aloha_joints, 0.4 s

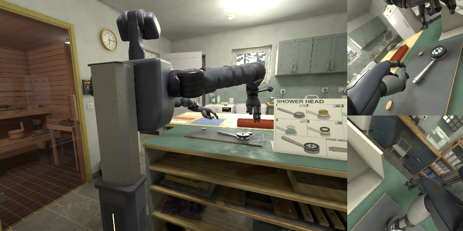R joints 104 51 -122 55 -72 115 -2, 488 -509 157, -1 0 -100, -100 -3 1, 89, tips 15 -5 124, 24 98 125, 6 99 125, -10 40 66, -22 39 59. L joints 70 1 -84 82 34 -45 44, 547 -229 114, 22 -27 -94, -59 73 -35, 0, tips 33 -78 95, 29 -109 122, 5 -40 64, -10 -38 59, -22 -37 55. Torso joints 765. Base. Camera -569 -385 345, 92 34 -16, 34 -94 -3
[1.222, 0.018, -1.468, 1.438, 0.592, -0.781, 0.763, 0.00, 0.033, -0.078, 0.095, 0.029, -0.109, 0.122, 0.005, -0.040, 0.064, -0.010, -0.038, 0.059, -0.022, -0.037, 0.055, 1.815, 0.885, -2.133, 0.958, -1.249, 2.015, -0.036, 0.92, 0.015, -0.005, 0.124, 0.024, 0.098, 0.125, 0.006, 0.099, 0.125, -0.010, 0.040, 0.066, -0.022, 0.039, 0.059, 0.765, 0.000, 0.000, 0.000]

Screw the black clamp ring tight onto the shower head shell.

done
